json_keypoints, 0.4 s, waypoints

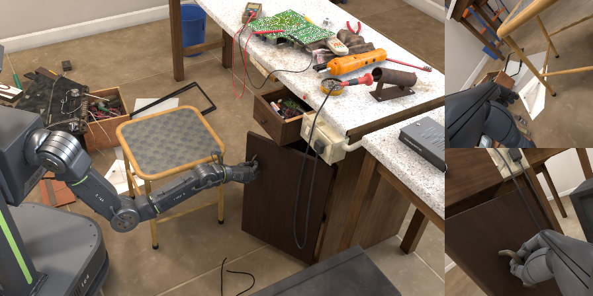R 465 -683 470, 93 -19 -30, -20 -98 0, 0, tips 13 37 103, 18 43 104, 4 42 103, -11 47 102, -23 43 92. L 346 -33 336, 0 0 -100, -100 0 0, 81, tips 13 10 103, 18 -89 104, 3 -90 105, -11 -90 102, -24 -88 86. Camera -715 -930 1627, 71 22 -67, 30 -95 1
{"right": {"points": [352.5, -660.0, 506.3, 466.7, -673.0, 470.1, 462.7, -692.6, 470.2], "thumb": [12.6, 37.2, 102.8], "index": [18.2, 43.4, 104.1], "middle": [4.0, 42.1, 103.5], "ring": [-10.7, 47.1, 101.9], "little": [-23.0, 42.5, 91.6]}, "left": {"points": [345.9, -33.1, 456.5, 295.4, -32.9, 336.6, 396.0, -32.9, 336.4], "thumb": [12.7, 10.3, 103.3], "index": [17.7, -89.0, 104.3], "middle": [3.3, -89.5, 105.2], "ring": [-10.5, -90.1, 102.1], "little": [-23.7, -87.9, 85.7]}}

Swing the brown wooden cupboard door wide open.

{"right": {"points": [249.5, -657.9, 513.1, 361.2, -671.7, 470.4, 357.0, -691.3, 470.4], "thumb": [14.9, 50.7, 96.6], "index": [17.3, 37.1, 101.4], "middle": [3.3, 40.9, 103.0], "ring": [-10.5, 44.9, 100.9], "little": [-22.9, 41.9, 91.6]}, "left": {"points": [345.9, -32.6, 456.4, 295.5, -32.5, 336.4, 396.1, -32.5, 336.4]}}
